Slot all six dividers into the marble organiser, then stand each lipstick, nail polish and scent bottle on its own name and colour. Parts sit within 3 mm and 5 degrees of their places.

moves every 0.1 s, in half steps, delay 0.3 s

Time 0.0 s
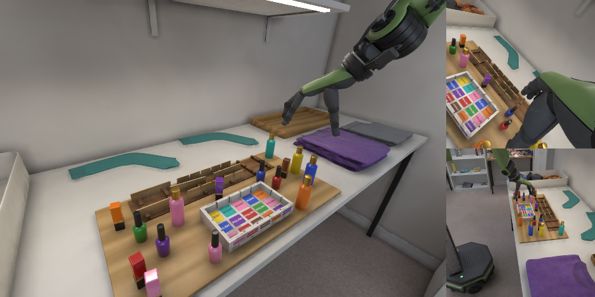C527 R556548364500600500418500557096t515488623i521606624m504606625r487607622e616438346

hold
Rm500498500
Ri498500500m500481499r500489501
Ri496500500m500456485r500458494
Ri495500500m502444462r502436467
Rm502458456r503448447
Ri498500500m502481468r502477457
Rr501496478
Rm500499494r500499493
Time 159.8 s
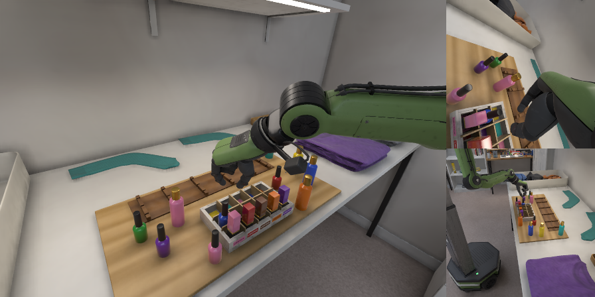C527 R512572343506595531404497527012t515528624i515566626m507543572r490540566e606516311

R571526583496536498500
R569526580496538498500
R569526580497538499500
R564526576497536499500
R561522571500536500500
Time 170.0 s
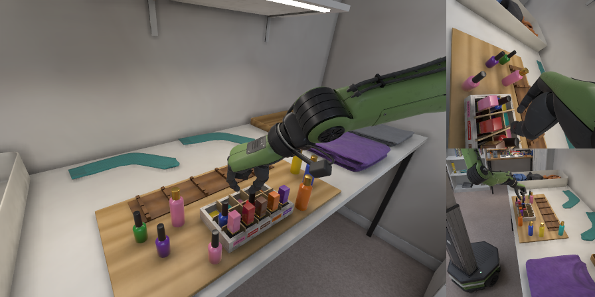C527 R514577335503595530401499512009t516530624i515563626m506544571r490540566e605509318

R467520450497490499500
R480514467
hold
hold
R501500497
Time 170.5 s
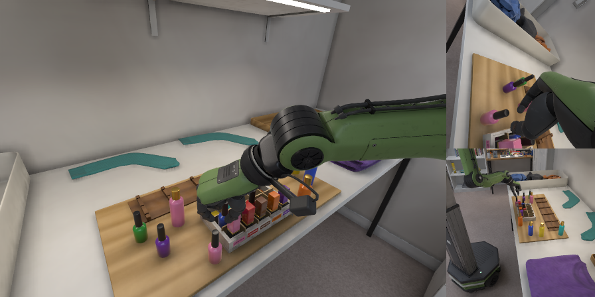C527 R502581319501596528400500504008t516530624i515563626m506543574r490540566e597519302

hold
R499506498500498500500t500498500i500502500
R500518500
R500528500500498500500
R501532502
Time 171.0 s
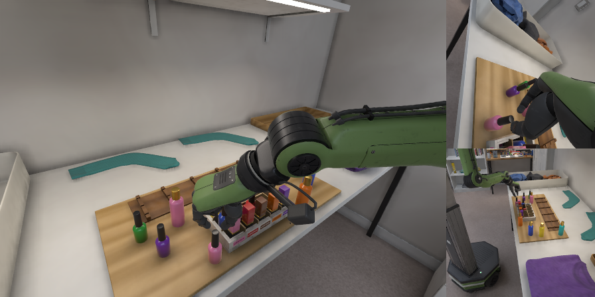C527 R501582318501596527400500503008t516530624i515563626m506543574r490540566e597519302

R500524500500498500500t500499500
R500512500
hold
hold
Rt500504500i500495500
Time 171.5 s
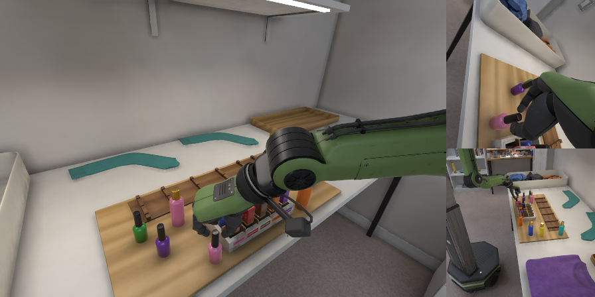C527 R501588318500596528400500502012t515528624i515565626m506544574r490540566e595520300

Rt499505500i500494500
Ri500493500
Rt500504500i501493500
Rt501504500
Rt501504499i501495498
Rt501509497i501491496m500500498r500500498
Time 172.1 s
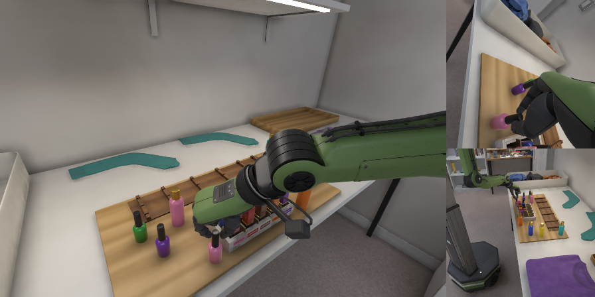C527 R501588318500596528400500502005t515532624i515560626m506544574r490540566e595520300

Rt501514495i502486494m500500497r500500497
R500496500m500500497
R498476504500502500500m500500497r500500497
R493452509500506500500i502486495m500500497r500500497
R492422519500512500500t502514496m500500497
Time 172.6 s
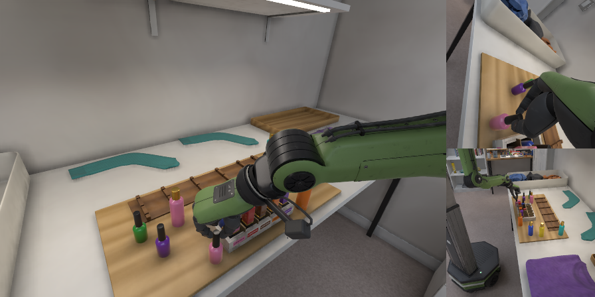C527 R501588318500596528400500502003t515533624i516557625m506544572r490540564e595520300

R495404531500518500500m500500497r500500497
R503396545501524502500
R514404555502528503500m500500497r500501497
R524422560501532502500
R530442561500538500500
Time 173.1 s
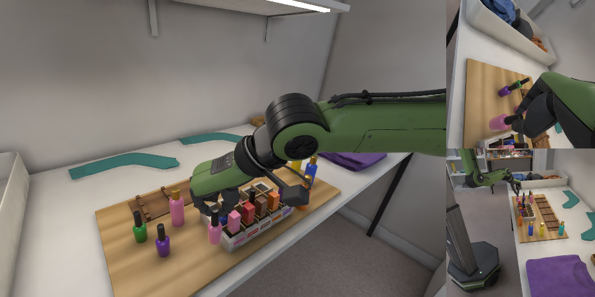C527 R500574321502596527400500509003t515533624i516557626m506544568r490540560e596517307

R530460557499540498500m500500497r499501499
R528472551501540497500
R530482545500540496500
R530490542501540497500m500501499r500501499
R531494540499540498500
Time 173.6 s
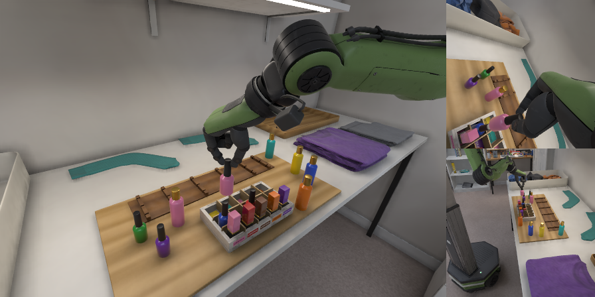C527 R507555337510596525409499541003t515533624i516557626m507544564r490542557e598505328

R532498537500540500500
R533502536500540500500
R532506534502540499500
R533508532502540499500
R534510529503540501500
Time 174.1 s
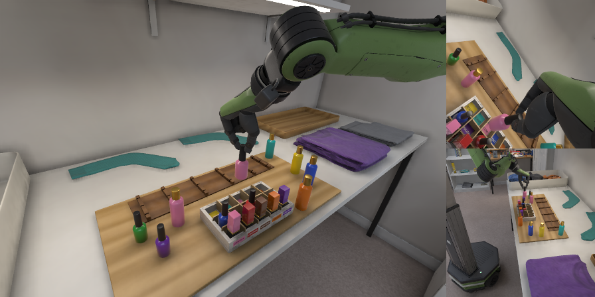C527 R515554346519596519427501568003t515533624i516557626m507545563r490543556e597501333

R535514528503540501500
R537516527503540501500
R538522524503538501500
R539526523503538501500
R547538523503538501500
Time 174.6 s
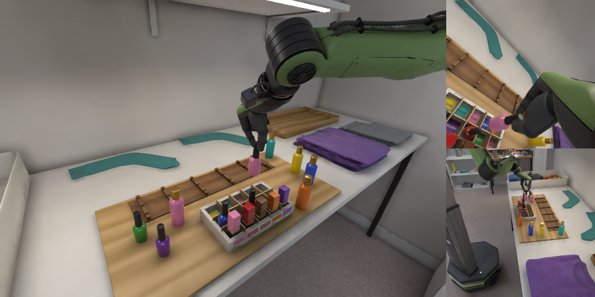C527 R525557354525596512459500591003t515533624i516557626m507545563r490543556e597500334

R550546521503538501500
R544544515502532499500
R530534507502524499500
R514518503500514500500
hold
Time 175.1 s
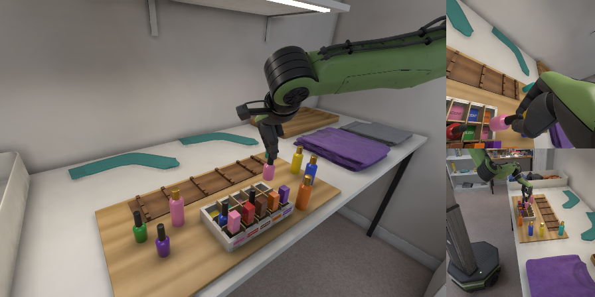C527 R536566360527596505491497600003t515533624i516557626m507545563r490543556e598502332

hold
hold
hold
R500502500500506500500
R500508500499514498500
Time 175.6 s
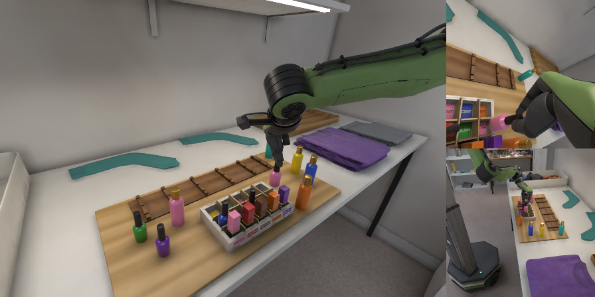C527 R539570360527596503500497600003t515533624i516557626m507545563r490543556e598503331

R500514500501524497500
R498518501501530497500
R499518503500520500500
R501516502498502501500
R504514502497488502500
R505514501497486502500
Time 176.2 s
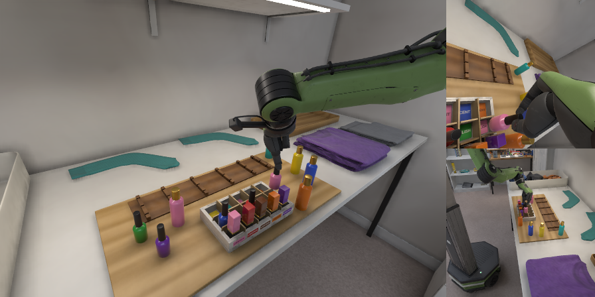C527 R539573360529596498517497598003t515533624i516557626m507545563r490543556e592507328

R501520502498500501500
R500528500498520501500
R498534501501530502500
R501534502500530500500
R501530502500524500500
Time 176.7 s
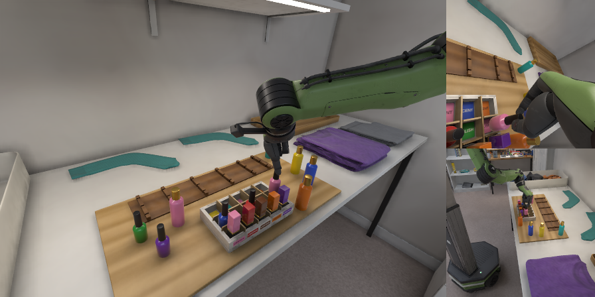C527 R540577361528596496515500599003t515533624i516557626m507545563r490543556e592508327

R500524500500518500500
R500514500500512500500
hold
R500500500
hold
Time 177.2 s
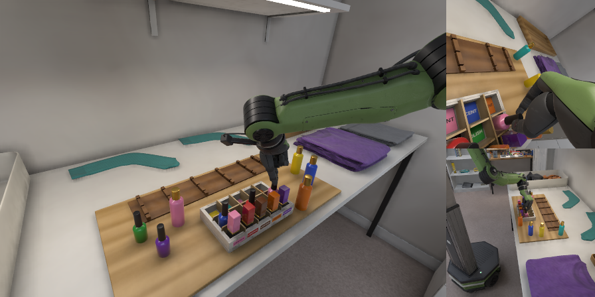C527 R539585361526596490536500593003t515533624i516557626m507545563r490543556e585512323

Rt502511497i502490497
Rt501504499i501497499
Rt500499500i500501500
Rt500498500i499502500
Rt500497500i499503500
Rt500496500i499504500
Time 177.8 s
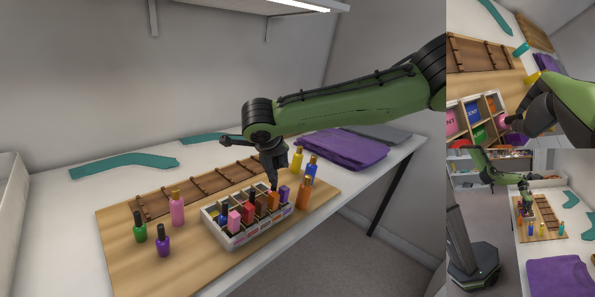C527 R539585361526596490537499593005t515533624i516558626m507545563r490543556e585512323

Rt500495500i499506500m500499505r500498504
Rt500498500m500499504r500497506
Rm500499508r500497507
Rm500500504r500499506
R500498500500498500500m499501504
R500488500500492500500m499500502r500501503
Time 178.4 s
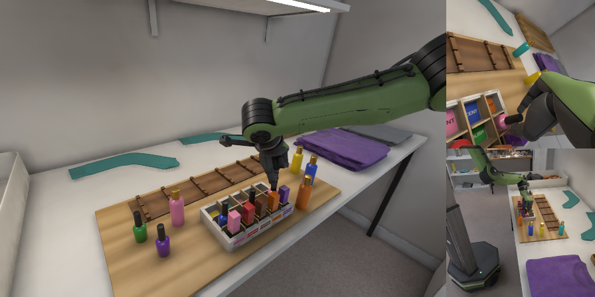C527 R540586361526596490537499593013t515527624i515565626m507544566r490540560e585512323

R499478498500486500500m500500502
R495464496500480500500m500500502
R487458489500476500500m500500502
R469462479496476500500m500500502
R455472471491478501500
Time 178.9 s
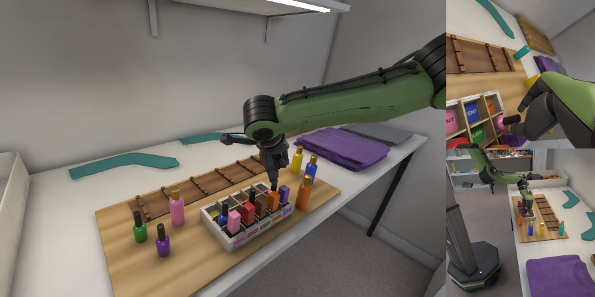C527 R539583361527596492532499595012t515528624i515566626m506544571r490540566e587511324

R453484472489474502500m500500501
R463492478490466503500
R473498482490462503500
R475500482492462502500
R473500482492462502500
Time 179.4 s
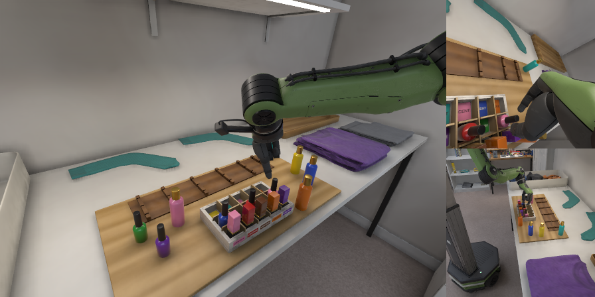C527 R531575356527596493508505600012t515528624i515566626m506544574r490540566e588510325

R472500480494462501500
R473502482495460503500
R474502480497460502500
R475502482497460502500
R474502480498462504500
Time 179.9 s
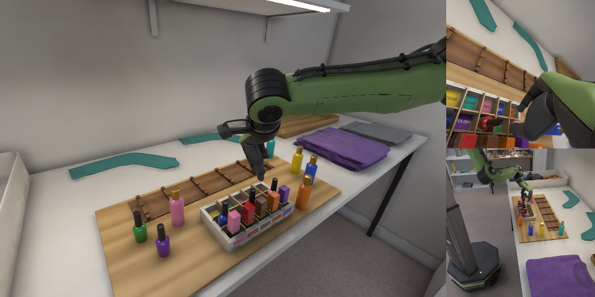C527 R524575351528596496474511596012t515528624i515566626m506544574r490540566e591510324

R473502482498462504500
R472504480499462503500
R470504478499460503500
R468504477502460503500
R464506475502460503500
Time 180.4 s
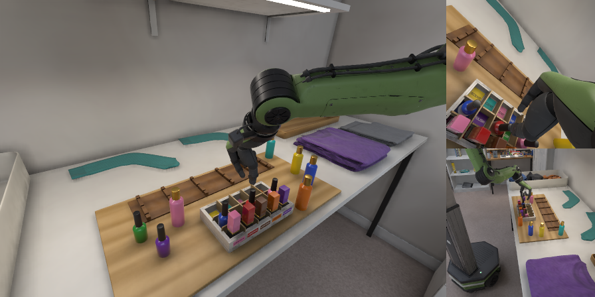C527 R517575347525597504442512581012t515528624i515566626m506544574r490540566e592511323

R459508471502462503500
R454508467503462505500
R448508464504462507500
R441510461506462506500
R436512457506462506500
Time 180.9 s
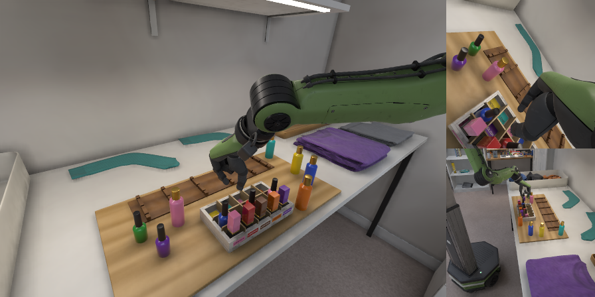C527 R507577341520597513418509556012t515528624i515566626m506544574r490540566e591514318

R433512454506462506500
R430514453509462507500
R422514449508466505500
R419514446505472504500
R429510452502480503500
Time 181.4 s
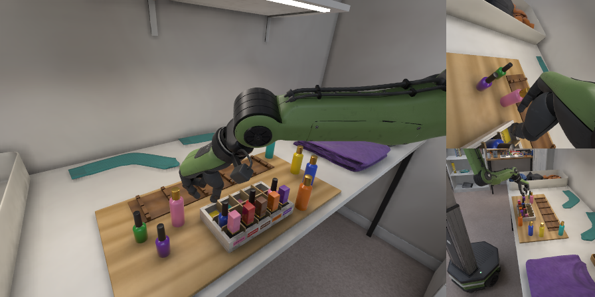C527 R491579331509597523403503525012t515528624i515566626m506544574r490540566e582520308

R449506465501486502500
R473502482
R491500493500498500500
hold
R502500499
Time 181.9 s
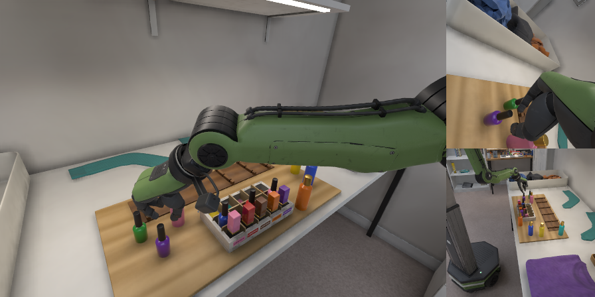C527 R475582321502596528400500506012t515528624i515566626m506544574r490540566e570522299

R499502498
R500514500
R500524500500498500500
R500530500
R500528500500498500500
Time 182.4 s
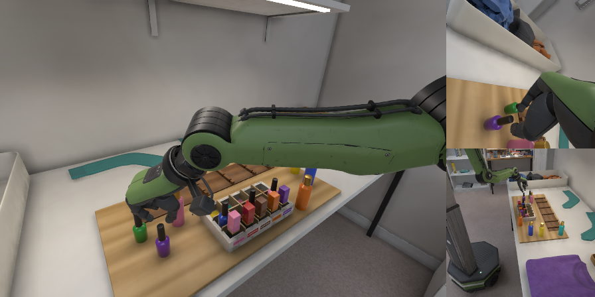C527 R473582320501596527400500505012t515528624i515566626m506544574r490540566e568523299

hold
R502506499
hold
hold
Rt500505500i501493499
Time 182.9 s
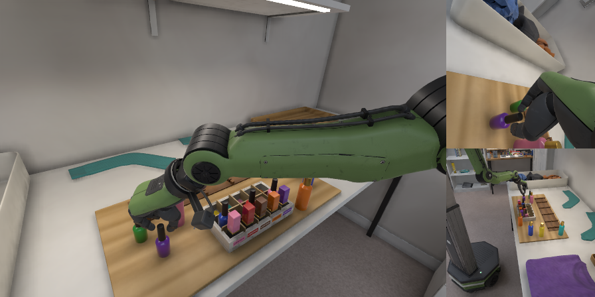C527 R474588321501596528400500504012t515528624i515566626m506544574r490540566e567523298

hold
Rt500505500i501493500
Rt500504500i500496500
Rt500504500i500501500
Rt501503499i501496499
Rt501508497i501491497m500500498r500500498
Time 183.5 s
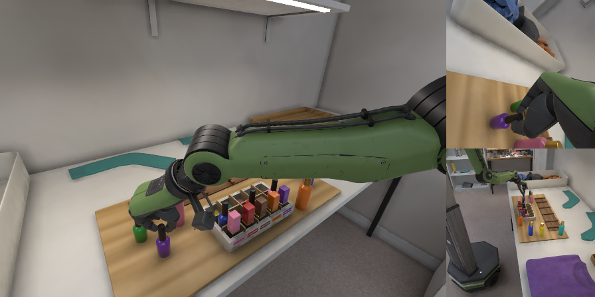C527 R474588321501596527400500504005t515532624i516560626m506544574r490540566e567523298

Rt501511496i502485495m500500497r500500497
R500490500t501512496m500500497
R501474502500502500500t501513496m500500497r500500497
R506454510501506502500m500500497r500500497
R516436523501510502500m500500497
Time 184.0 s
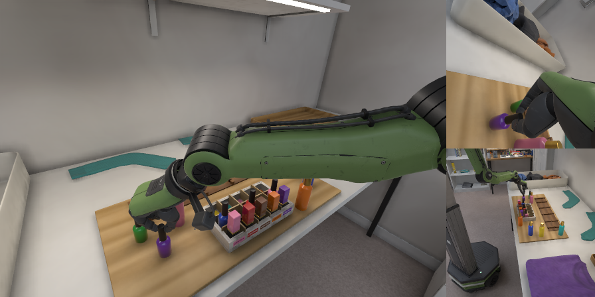C527 R474588321501596527400500504002t515534624i516558625m506544572r490540564e567523298

R532428537502514503500m500500497r500501497
R545426548503516505500
R556432555504518507500m500500497r500501497
R563440558504518507500
R573452559505518504500
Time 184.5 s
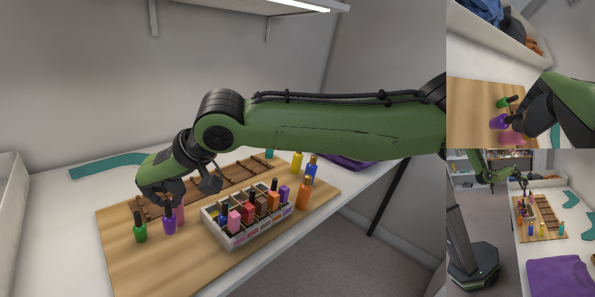C527 R480572327501596529401497513002t515534624i516558625m507544567r490541559e576521306

R579462558504516502500m500500497r500501498
R579478550500518500500
R572496538495524496500
R566514521494520494500
R565532503494504494500
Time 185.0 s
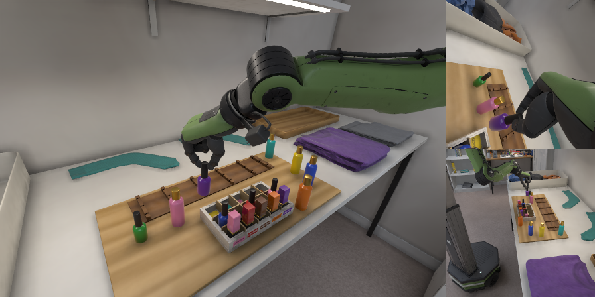C527 R498561342502595531404493528003t515534624i516558625m507544564r490542556e594508325

R558540491496488498500
R543536486499482498500
R525524487500484500500
hold
hold
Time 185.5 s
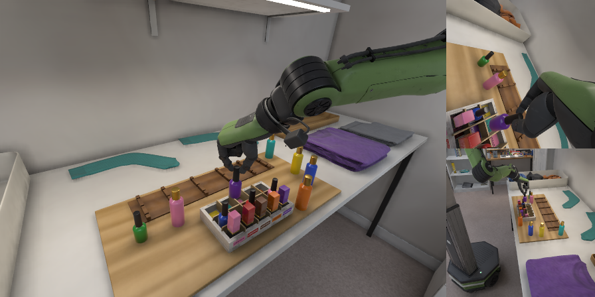C527 R514568343506596527405497530002t515534624i516558625m507544563r490543556e605501330

hold
R500500500500500500500
R502500499
R501508497502496499500
R500520496503492498500
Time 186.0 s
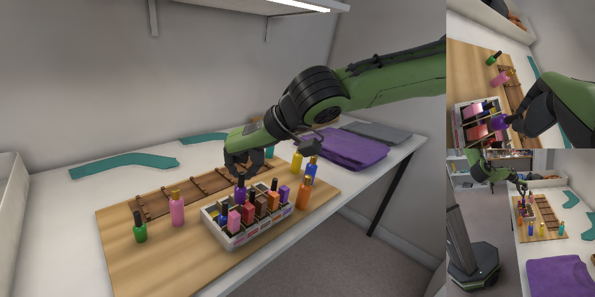C527 R515569342505596527404498526002t515534624i516558625m507544563r490543556e606500330

R499526498501494497500
R497522502498506497500
R497520502496510498500
R498526501
R500532500499498498500
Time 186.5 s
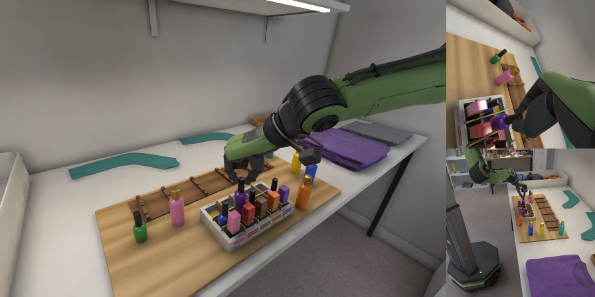C527 R515574342506596528403499525002t515534624i516558625m507544563r490543556e605503326

R500534500500494500500
R500534500500494500500
R500534500500496500500
R500526500500496500500
R500514500
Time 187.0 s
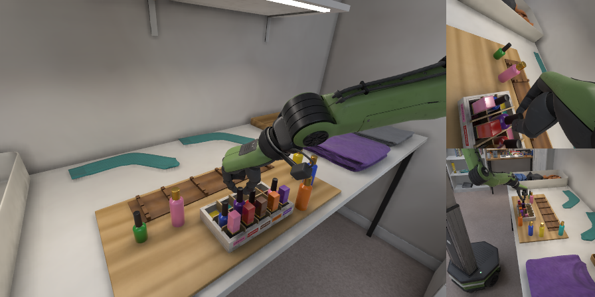C527 R514582342507596527403500524002t515534624i516558625m507544563r490543556e603508322

hold
hold
Rt502510497i502490497m500501500
Rt501503499i501497499m500501500
Rt500499500i500501500m500499500
Rt500498500i500502500m500499500
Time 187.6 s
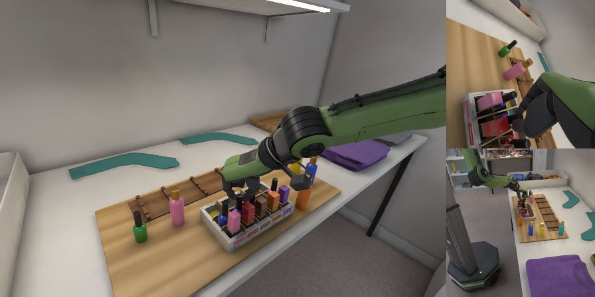C527 R514585342506596527403500523004t515533624i516558625m507545563r490543556e602509320

Rt500497500i499503500
Rt500498500
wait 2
R500496500t500501500i500501500m500500504r500499504
R499484498500502500500r500498506
R499470498500504500500t501500500i500501500r500498506
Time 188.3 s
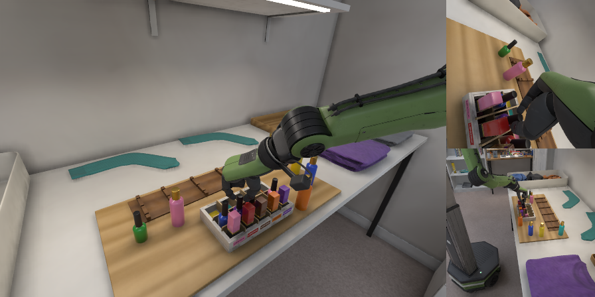C527 R514585342506596527403500523008t515530624i515562625m507544563r490543556e603509320

R491458496500506500500m500500502r500499504
R480454494m500500502r500500503
R451460488505498501500r500500503
R426472482507490503500m500500502
R407486477m499500502r500500502
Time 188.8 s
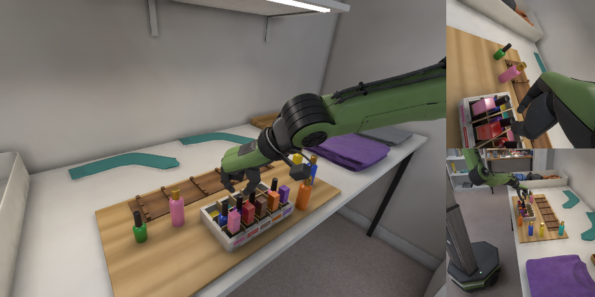C527 R512578341507596527403500526008t515530624i515563626m507544567r490540563e603507323

R401498475
R396508474497496499500m500500502
R397514476497494499500m500500502
R399518476497494499500m500500502
R402520477496492498500m500500502
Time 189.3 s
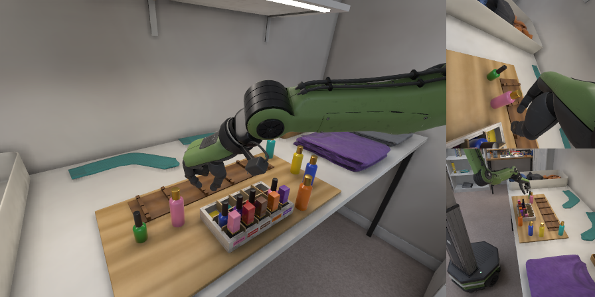C527 R492574337504595530402498521008t515530624i515563626m506544570r490540566e589515316

R407522477496492498500m500500502
R412520478497490499500m500500502
R431518483498492501500m500500502
R453514488500494500500
R478506495500496500500
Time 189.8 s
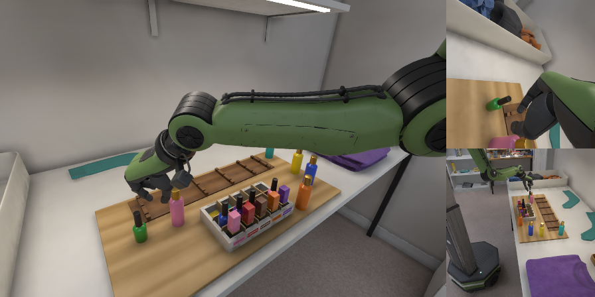C527 R467580331505596527401500515008t515530624i515563626m506543573r490541566e563520305

hold
R500500500
hold
hold
R499514498t500497500i500503500
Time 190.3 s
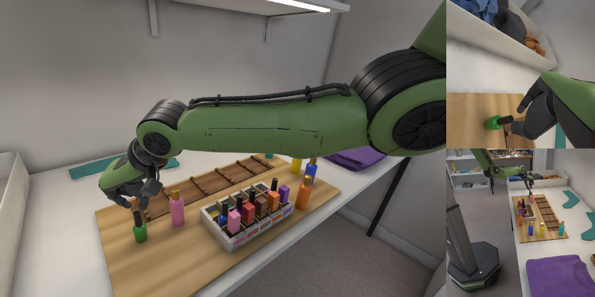C527 R459582329503596527401500511008t515530624i515563626m506543574r490541566e551519301

R500526500500498500500
R502532499
R500526500501498502500
R500516500
R500506500
R502502499500500500500
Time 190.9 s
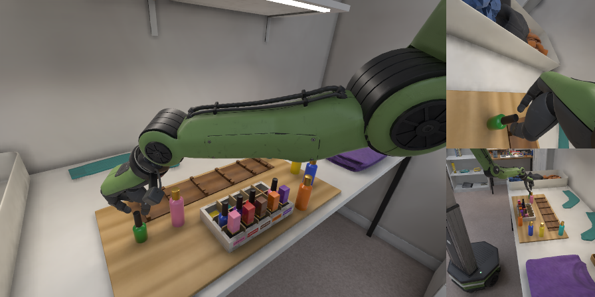C527 R459587329503596527401500510012t515528624i516566626m506543574r490541566e550518301

R502500499
Rt500504500i500496500
Rt500505500i500495500
Rt500505500i500495500
Rt499504500i500494500
Rt500504500i501494500
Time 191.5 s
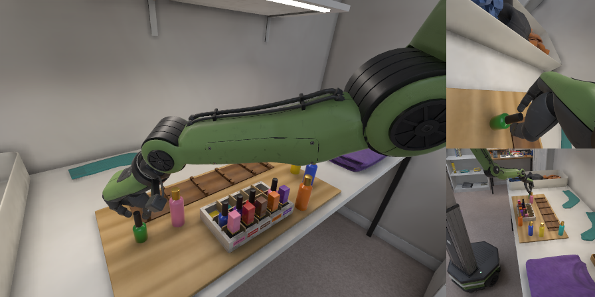C527 R459588329502596527400500510010t515529624i516564626m506543574r490541566e550518300

Rt500504500i501496500
Rt501504499i501495498m500500499
Rt501509497i501490496m500500497r500500497
R500498500t502513495i502486494
R497482507500502500500i502487495m500500497r500500497
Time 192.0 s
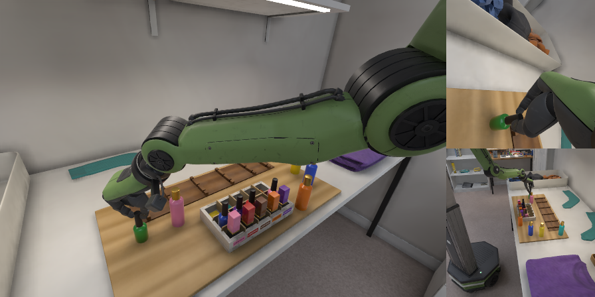C527 R459588329502596527400500510003t515533625i516559626m506543574r490541566e550518300

R497460514500506500500t501514496m500500497r500500497
R498434532500512500500t501514496m500500497
R503420545500518500500m500500497r500500497
R515414556502520503500
R533420559505520504500i502487496m500500497r500501497
